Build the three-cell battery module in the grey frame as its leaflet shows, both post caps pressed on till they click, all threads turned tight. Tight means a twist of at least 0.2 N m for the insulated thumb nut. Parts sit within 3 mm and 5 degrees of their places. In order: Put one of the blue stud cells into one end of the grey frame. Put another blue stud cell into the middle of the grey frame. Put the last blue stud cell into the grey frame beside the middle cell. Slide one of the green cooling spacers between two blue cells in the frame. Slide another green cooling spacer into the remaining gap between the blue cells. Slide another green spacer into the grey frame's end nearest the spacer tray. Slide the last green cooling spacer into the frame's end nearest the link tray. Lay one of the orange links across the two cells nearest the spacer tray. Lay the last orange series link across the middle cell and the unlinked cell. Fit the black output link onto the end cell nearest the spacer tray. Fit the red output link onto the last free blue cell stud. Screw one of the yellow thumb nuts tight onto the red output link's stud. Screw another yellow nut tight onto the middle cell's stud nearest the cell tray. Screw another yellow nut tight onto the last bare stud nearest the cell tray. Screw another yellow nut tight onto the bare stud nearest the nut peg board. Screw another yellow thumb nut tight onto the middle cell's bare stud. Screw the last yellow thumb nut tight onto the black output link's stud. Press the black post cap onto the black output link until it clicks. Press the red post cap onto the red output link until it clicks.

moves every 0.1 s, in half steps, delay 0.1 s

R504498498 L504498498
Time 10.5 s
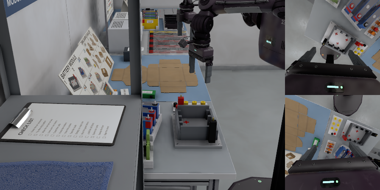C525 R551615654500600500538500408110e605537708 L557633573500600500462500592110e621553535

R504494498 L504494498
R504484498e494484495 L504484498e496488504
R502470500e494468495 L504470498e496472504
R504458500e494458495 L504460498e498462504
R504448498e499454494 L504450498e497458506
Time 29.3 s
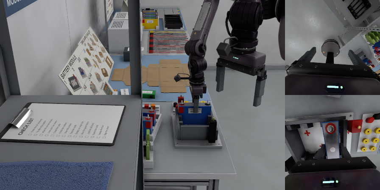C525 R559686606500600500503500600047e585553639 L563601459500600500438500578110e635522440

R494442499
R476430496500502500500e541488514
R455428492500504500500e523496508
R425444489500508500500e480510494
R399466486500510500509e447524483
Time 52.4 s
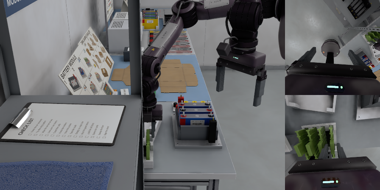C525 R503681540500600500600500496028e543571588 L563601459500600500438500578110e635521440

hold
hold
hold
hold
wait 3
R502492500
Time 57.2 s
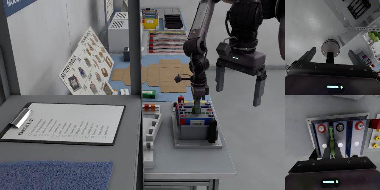C525 R558679585500600500503500600012e577557635 L563601459500600500438500578110e635521441

R502500500
hold
hold
R502500500500500500510
hold
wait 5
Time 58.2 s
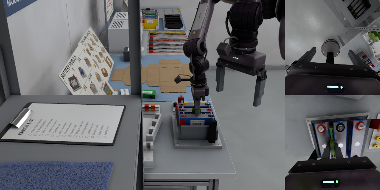C525 R558680585500600500503500600022e577557635 L563601459500600500438500578110e635521441

hold
R504496500
R504488500
R500468498500502500500e515500512
R495446493500506500500e527498515
R478440480500518500500
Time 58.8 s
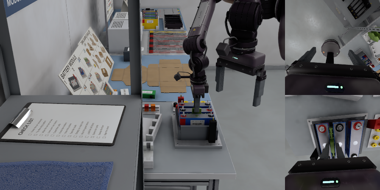C525 R557675585500600500504500600022e579557636 L563601459500600500438500578110e635521441

R455448463500536500500
R427466447500554500506
R404484432502568500500
R395496423502574498500
R393498421500578500500
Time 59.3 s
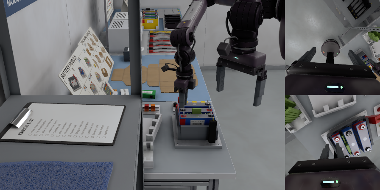C525 R535666569501600500555499583028e565561626 L563601459500600500438500578110e635521441

R395496423500578502500e420516412
R397496424500578502500e425510402
R397496424500578502500
R401498428500576500500
R414500437500564500500
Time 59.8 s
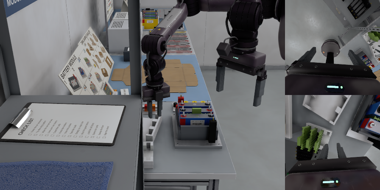C525 R508665550501600500595499530028e549564606 L563601459500600500438500578110e636521440

R434502453500548502500
R460504474502530502500
R485504490500514502500
R500504498
hold
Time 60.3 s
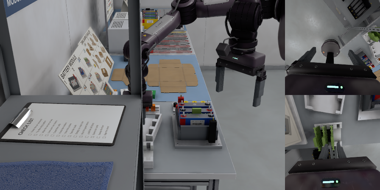C525 R494667540501600500600499497028e543568589 L563601459500600500438500578110e636521440

hold
hold
hold
R502502498502502500500
R504510498
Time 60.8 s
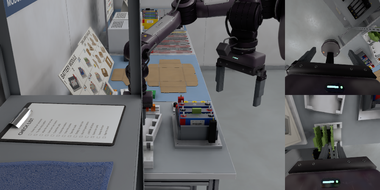C525 R494668540500600500600500497028e543568589 L563601459500600500438500578110e636521440

R506526501
R504542502
R502548500
R502546498
R504530498
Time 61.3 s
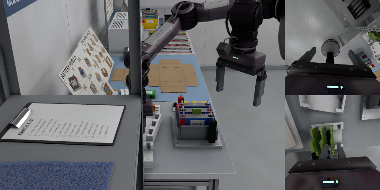C525 R494679540501600501600499497028e543574584 L563601459500600500438500578110e636521440

R504514500
R504504500
hold
hold
R504496500500500502479
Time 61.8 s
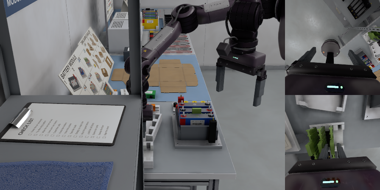C525 R494681540500600501600500497028e543575583 L563601459500600500438500578110e636521440

hold
R504498500
hold
hold
hold
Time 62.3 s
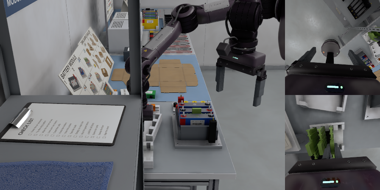C525 R494681540500600500600500497012e543575584 L563601459500600500438500578110e636521440

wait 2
R504494500
R504484500
R502460500e496480502
R504438502e495468510
R515414510500492500500
R528400521500484500500
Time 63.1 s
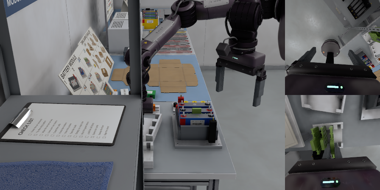C525 R495672541500600500600500498012e543570587 L563601459500600500438500578110e636521440

R548398541500470498500
R568406561500454498500
R585428577500442498500
R594454584500436498500
R598476586500432500500
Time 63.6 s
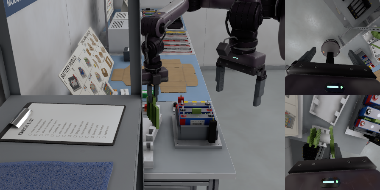C525 R511648556500600500593500537012e551560610 L563601459500600500438500578110e636521440

R598490586500432500500
R598498586500432498500
R598500584500434498500
R596498584500434500500
R594498584500434500500e608456547
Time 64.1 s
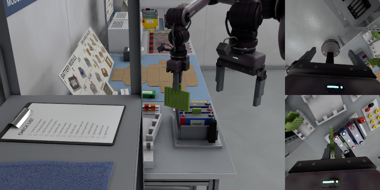C525 R538647580499600500551501586012e577559635 L563601459500600500438500578110e636521441

R589504577500440500500e601442532
R578512568500448500500e587458517
R554526547500462500500e554480507
R533536529500476500500e518492500
R515526514e500498498
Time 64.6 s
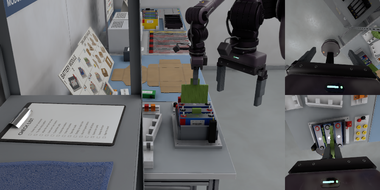C525 R557651598499600500506500600012e603548644 L563601459500600500438500578110e635521441

R506512505500496500500e494502497
hold
hold
hold
hold
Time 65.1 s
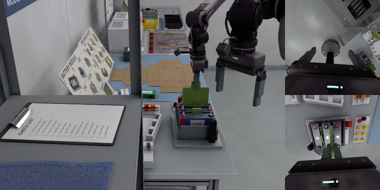C525 R558654599500600500503500600012e604547644 L563601459500600500438500578110e635521441

R504502498
R504506498
R504512498502502500500
R504516500
R504524500500500502500
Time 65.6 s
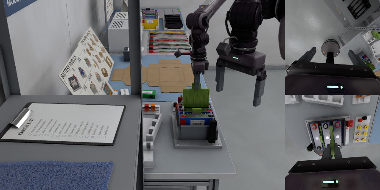C525 R558656599500600500504500600012e603548644 L563601459500600500438500578110e635521441

R504532500
R502538500
R502540500
R502536500e474518495
R502532500
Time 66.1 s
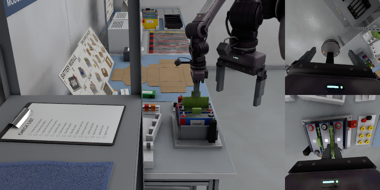C525 R558667599499600500503500600012e597549643 L563601459500600500438500578110e635521441

R504534498
R504538498
R504536500
R504530500
R502520500
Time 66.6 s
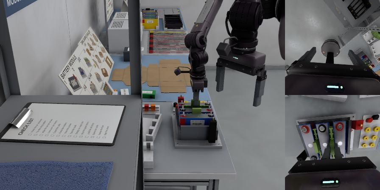C525 R558677599499600500503500600012e590553641 L563601459500600500438500578110e635521441

R502510498
R504504500
hold
hold
hold
